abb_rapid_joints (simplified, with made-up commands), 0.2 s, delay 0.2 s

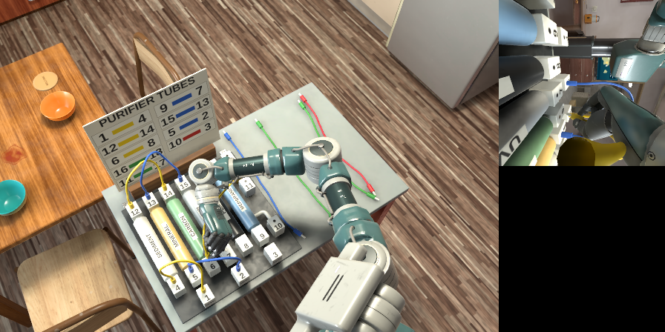R joints 62 51 -78 83 -40 92 19, 438 -113 901, 1 80 -61, -97 14 18, 0, tips 19 37 123, 16 58 126, 7 45 63, -10 43 56, -22 41 51. Torso joints 689. Base. Camera 132 190 2092, 25 -43 -87, -87 -49 -1
MoveAbsJ [62.1,51.2,-77.9,83.0,-39.5,92.1,19.2], v10, fine, tool0;
g_MoveTo 0.0;
Set_thumb [19.1,37.5,123.2];
Set_index [15.8,57.8,125.7];
Set_middle [6.5,45.0,62.7];
Set_ring [-10.3,43.2,56.0];
Set_little [-21.9,41.3,51.1];
Set_torso [688.6];
Set_base [0.0,0.0,0.0];

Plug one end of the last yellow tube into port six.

MoveAbsJ [62.8,55.5,-77.4,92.2,-48.1,83.8,17.4], v200, fine, tool0;
Set_thumb [21.7,77.2,99.3];
Set_index [25.8,13.6,96.6];
Set_middle [6.5,45.0,63.3];
Set_ring [-10.6,42.7,55.5];
Set_little [-21.2,40.5,51.9];
